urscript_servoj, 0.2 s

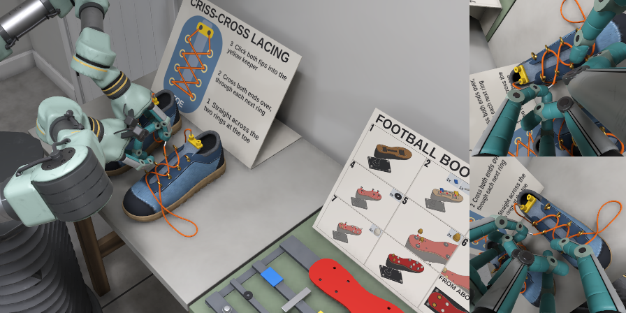R joints 114 15 -105 130 -149 85 61, 465 42 124, 63 29 -72, -52 -54 -67, 18, tips 0 24 114, 12 7 147, -12 7 147. L joints 112 35 -102 126 -133 86 -74, 502 92 124, 52 -15 -84, -72 -60 -34, 11, tips 0 -28 100, 5 -4 144, -5 -4 144. Torso joints 204. Base. Camera 533 -887 1000, 10 71 -70, 99 -14 0
servoj([1.9852, 0.2647, -1.8311, 2.2725, -2.5921, 1.4874, 1.0608]) # right
rq_move(222) # right
set_thumb([0.000, 0.024, 0.114]) # right
set_index([0.012, 0.007, 0.147]) # right
set_middle([-0.012, 0.007, 0.147]) # right
servoj([1.9585, 0.6055, -1.7832, 2.1979, -2.3151, 1.4965, -1.2909]) # left
rq_move(234) # left
set_thumb([0.000, -0.028, 0.100]) # left
set_index([0.005, -0.004, 0.144]) # left
set_middle([-0.005, -0.004, 0.144]) # left
set_torso([0.204])
set_base([0.000, 0.000, 0.0000])

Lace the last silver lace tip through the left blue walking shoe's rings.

servoj([1.9900, 0.2687, -1.8310, 2.3002, -2.6008, 1.5022, 1.0757]) # right
rq_move(223) # right
set_index([0.012, 0.006, 0.146]) # right
set_middle([-0.012, 0.007, 0.146]) # right
servoj([1.9673, 0.6046, -1.7588, 2.1697, -2.2519, 1.4936, -1.3217]) # left
rq_move(217) # left
set_index([-0.013, 0.000, 0.132]) # left
set_middle([0.014, -0.001, 0.132]) # left
set_base([0.000, 0.000, -0.0002])
